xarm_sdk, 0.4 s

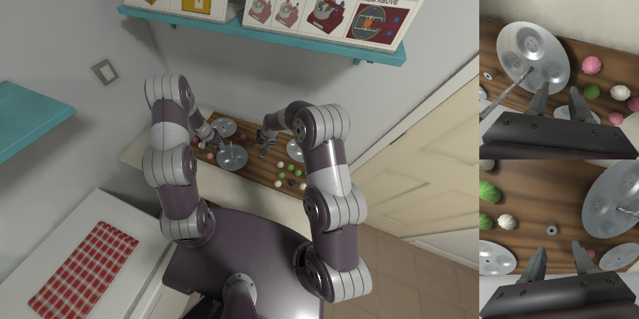R 514 63 123, 21 13 -97, -23 97 8, 50. L 466 280 92, 26 -23 -94, 13 97 -20, 40. Base. Head 18 57. Camera 10 23 767, 51 16 -84, 30 -95 0
right.set_servo_cartesian([514.0, 63.0, 122.9, 175.5, 13.6, -167.8])
right.set_gripper_position(454)
left.set_servo_cartesian([466.3, 280.4, 91.8, -168.0, 16.6, 176.1])
left.set_gripper_position(359)
base.move(0.0, 0.0, 0.0)
head.move(17.6, 57.3)

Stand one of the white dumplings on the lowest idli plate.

right.set_servo_cartesian([509.4, 13.6, 104.3, 175.6, 21.4, -153.3])
left.set_servo_cartesian([466.1, 280.4, 91.8, -168.0, 16.6, 176.1])
base.move(0.1, 0.0, 0.0)
